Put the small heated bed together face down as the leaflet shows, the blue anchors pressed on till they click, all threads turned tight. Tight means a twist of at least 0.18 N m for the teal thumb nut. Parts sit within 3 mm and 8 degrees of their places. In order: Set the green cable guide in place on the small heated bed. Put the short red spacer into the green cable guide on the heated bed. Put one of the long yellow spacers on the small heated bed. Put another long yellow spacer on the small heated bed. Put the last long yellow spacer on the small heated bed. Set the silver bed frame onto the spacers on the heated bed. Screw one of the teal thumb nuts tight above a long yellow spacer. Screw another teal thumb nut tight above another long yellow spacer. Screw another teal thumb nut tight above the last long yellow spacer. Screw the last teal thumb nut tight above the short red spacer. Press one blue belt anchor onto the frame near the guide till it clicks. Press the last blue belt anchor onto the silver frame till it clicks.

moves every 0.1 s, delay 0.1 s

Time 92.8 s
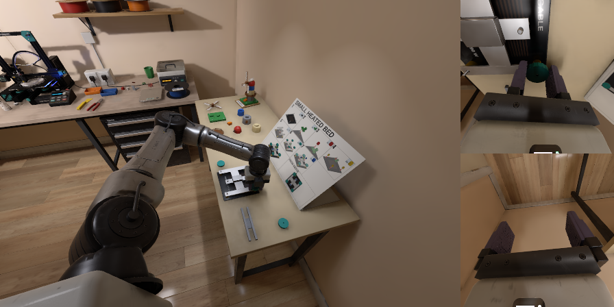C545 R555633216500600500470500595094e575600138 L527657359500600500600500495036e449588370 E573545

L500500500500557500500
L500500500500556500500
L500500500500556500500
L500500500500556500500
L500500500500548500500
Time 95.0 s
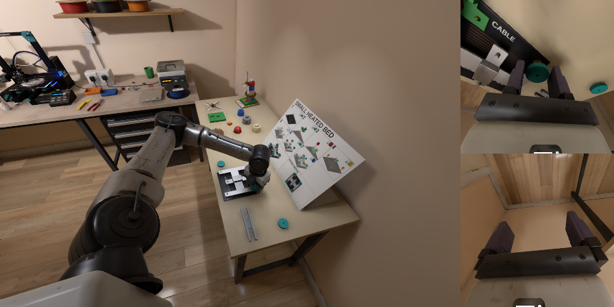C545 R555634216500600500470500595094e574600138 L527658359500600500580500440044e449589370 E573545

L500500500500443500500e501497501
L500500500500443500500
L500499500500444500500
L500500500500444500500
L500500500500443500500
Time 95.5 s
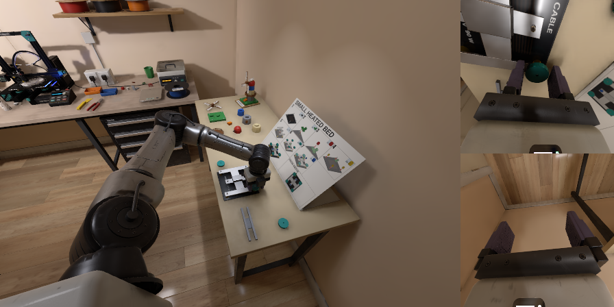C545 R555633216500600500470500595094e575600138 L527657359500600500593500537044e449588370 E573545

L500501500499443500500
L500500500499444500500
L500500500500444500500
L500500500500444501500
L500500499500443500500
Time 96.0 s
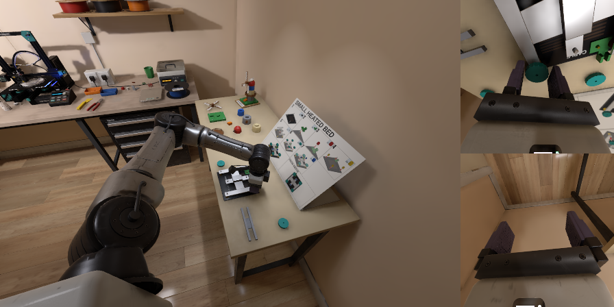C545 R555633216500600500470500595094e575600138 L527657359500600500517500599044e449589370 E573545

L500500500500443500500
L500500500500444500500
L500500500500444500500
L500500500500443500500e501499500
L500500500500443500500
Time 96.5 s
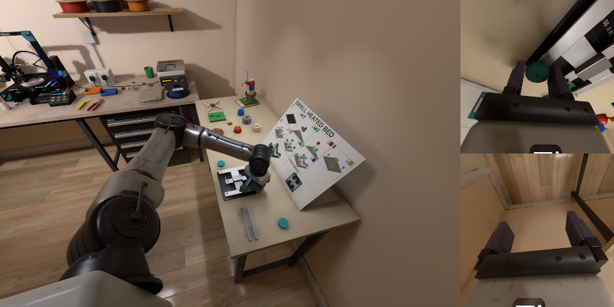C545 R555633216500600500470500595094e575600138 L527657359500600500425500566044e449590370 E573545

L500500501500444500500
L500500500500444500500
L500500500500444500500
L500500500500443500500
L500500500500443500500
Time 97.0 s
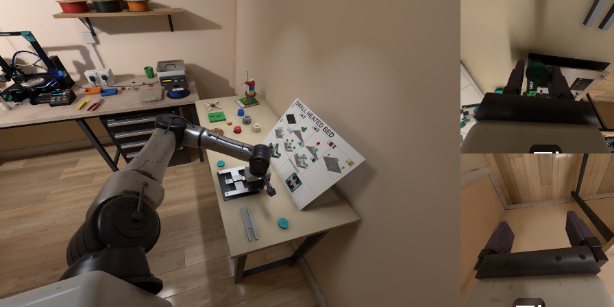C545 R555634216500600500470500595094e575600138 L527658359500600500405500470044e449591370 E573545

L500500500500445500500
L500500500500462500500
L500500500500484500500
hold
L500500500500500500460
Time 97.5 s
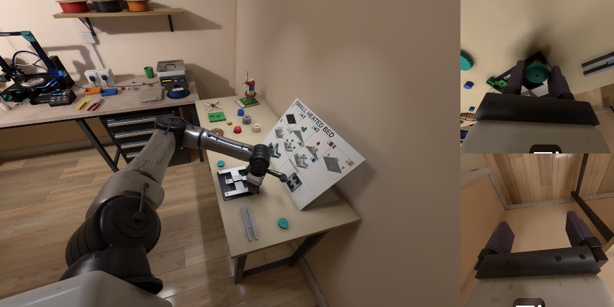C545 R555634216500600500470500595094e575600138 L527658359500600500451500413044e448592370 E573545

L500500500500500500460
L500500500500500500460
L500500500500500500460
hold
hold
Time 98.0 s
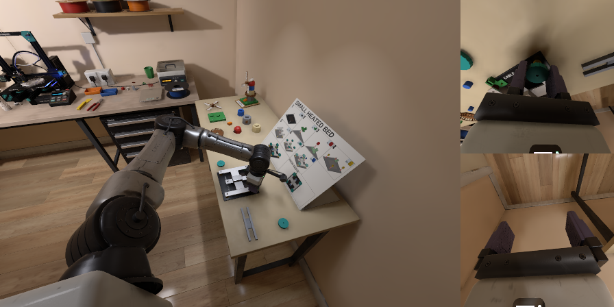C545 R555634216500600500470500595094e575600138 L527658359500600500451500413036e448592370 E573545

L500500500500502500500
L500500500500519500500e501496501
L500500500500540500500
L500500500500553500500
L500500500500556500500
L500500500500556500500
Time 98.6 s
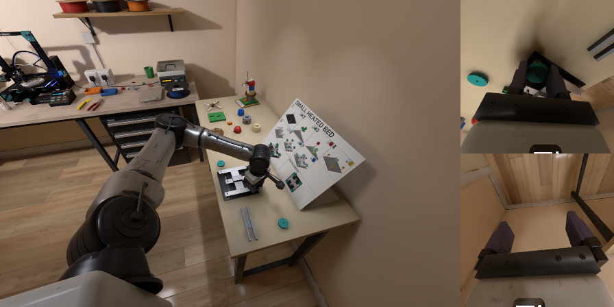C545 R555633216500600500470500595094e575600138 L527658359499600500417499445036e449590370 E573545

L500500500500556500500
L500500500500557500500
L500500500500557500500
L500500500500556500500
L500500500500556500500
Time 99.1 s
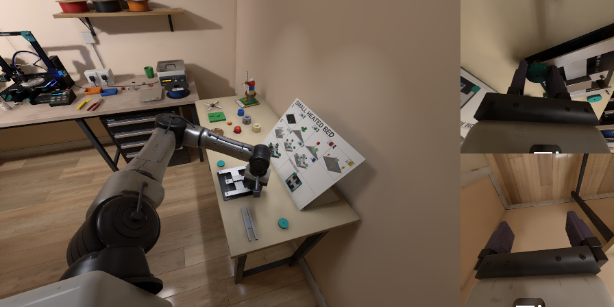C545 R555633216500600500470500595094e575600138 L527658359500600500409499542036e449590370 E573545

L500500500500557500500
L500500500500557500500e501495501
L500500500500557500500
L500500500500556500500
L500500500500556500500
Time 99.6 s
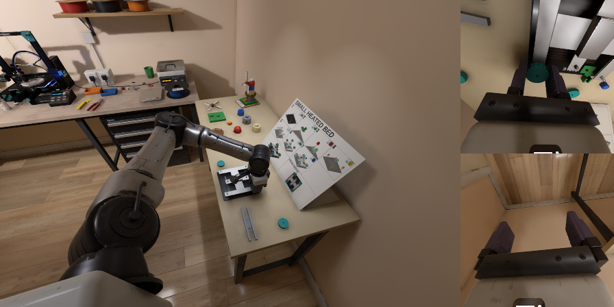C545 R555633216500600500470500595094e575600138 L527658359500600501489499599036e449589370 E573545

L500500500500556500500
L500500500500557500500
L500500500500557500500
L500500500500556500500
L500500500500556500500
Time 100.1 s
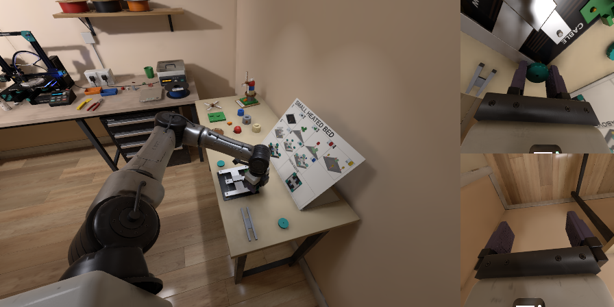C545 R555633216500600500470500595094e575600138 L527658359500600500579500561036e449589370 E573545

L500500500500557500500
L500500500500557500500
L500500500500556500500
L500500500500556500500
L500500500500557500500e502495501
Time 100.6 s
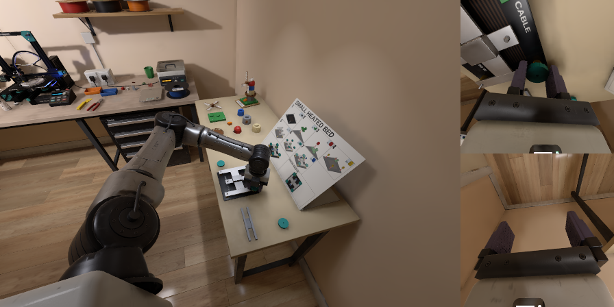C545 R555633216500600500470500595094e575600138 L527658359500600500594500465036e449589370 E573545

L500500500500556500500
L500500500500556500500
L500500500500555500500
L500500500500539500500
L500500500500517500500
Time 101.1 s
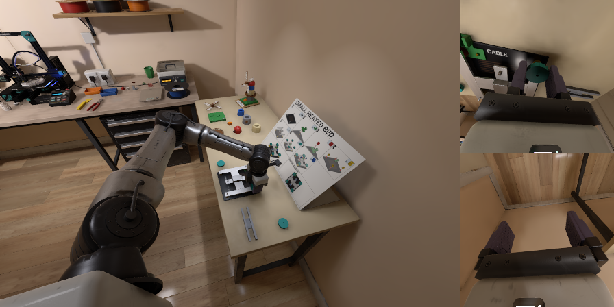C545 R555633216500600500470500595094e575600138 L527658359500600500512500401036e449588370 E573545

hold
hold
L500500500500500500510
L500500500500500500508
hold
hold
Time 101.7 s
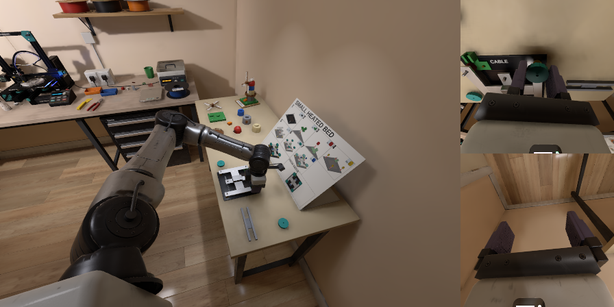C545 R555633216500600500470500595094e575600138 L527658359500600500505500400037e449588370 E573545

hold
hold
L500500500500498500500
L500500500500482500500
L500499500500462500500
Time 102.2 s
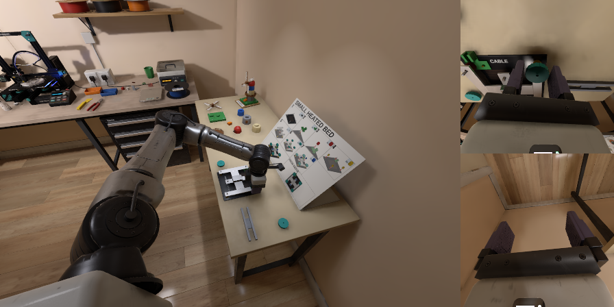C545 R555633216500600500470500595094e575600138 L527658359500600500508500400044e449588370 E573545

L500499500500449500500
L500500500500446500500
L500500500500446500500
L500500500500446500500
L500500500500446500500
